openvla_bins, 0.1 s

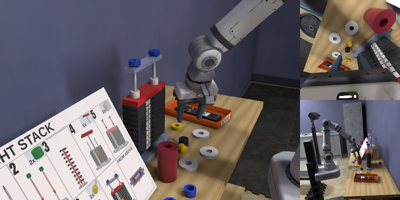R 115 47 963, -9 73 68, -96 11 -25, 50. Camera 1378, 0 -92 -39

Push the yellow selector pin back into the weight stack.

129 142 135 131 118 124 117
